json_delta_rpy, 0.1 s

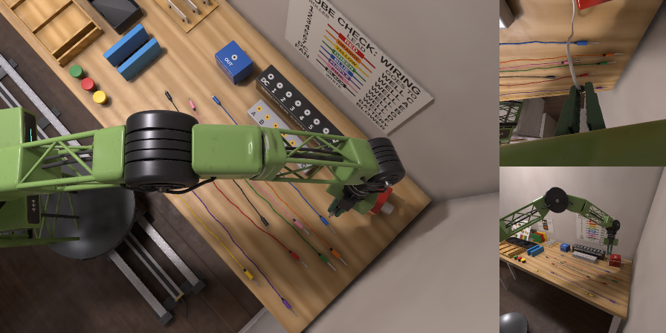R 1026 -203 164, -31 -35 -88, 75 -66 0, 11. Camera 826 -223 1188, -1 17 -99, 99 -14 -3

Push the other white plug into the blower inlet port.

{"arm": {"position": {"x": 17.6, "y": 21.7, "z": 1.0}, "rotation": {"roll": 3.4, "pitch": -2.7, "yaw": 0.1}, "grip": 0.00}}
